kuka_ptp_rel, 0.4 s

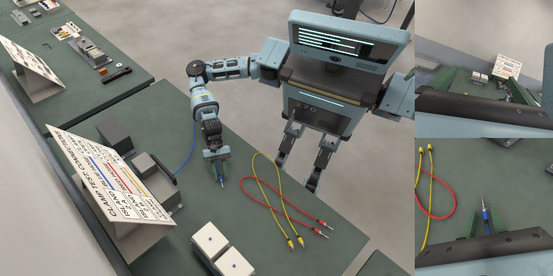R joints 91 69 -81 117 70 -37 8, 522 -244 25, 50 48 -72, 70 -72 0, 31. L joints 73 99 33 142 -77 63 61, 284 263 523, 92 -37 -7, -36 -92 17, 110. Torso joints 415. Base. Camera 1072 82 1025, -53 -37 -76, -53 85 -4

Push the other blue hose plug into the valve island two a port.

R: PTP_REL {A1 -1.02, A2 -0.35, A3 -0.34, A4 -0.62, A5 -1.00, A6 1.04, A7 0.05}
L: PTP_REL {A1 -0.07, A2 0.02, A3 -0.05, A4 -0.01, A5 -0.07, A6 -0.07, A7 -0.01}
